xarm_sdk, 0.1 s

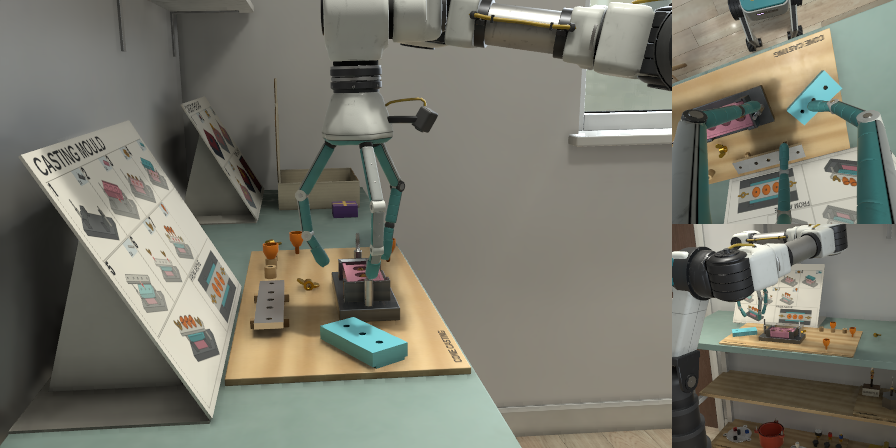R 505 22 103, -1 -1 -100, 65 76 -1, 77, tips 0 -45 200, 39 22 199, -39 23 199. Base. Camera 473 851 334, 7 -97 -22, -100 -7 -2
arm.set_servo_cartesian([504.5, 21.6, 103.3, -179.6, 0.0, 139.4])
arm.set_gripper_position(376)
arm.move_thumb(0.0, -45.3, 199.7)
arm.move_index(39.2, 22.4, 199.3)
arm.move_middle(-38.8, 22.7, 199.4)
base.move(0.0, 0.0, 0.0)

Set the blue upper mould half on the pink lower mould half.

arm.set_servo_cartesian([506.8, 75.4, 72.2, -180.0, 0.0, 128.4])
arm.set_gripper_position(389)
arm.move_thumb(0.0, -46.3, 199.7)
arm.move_index(40.6, 23.3, 199.3)
arm.move_middle(-40.3, 23.5, 199.4)
base.move(0.1, -0.1, 0.0)
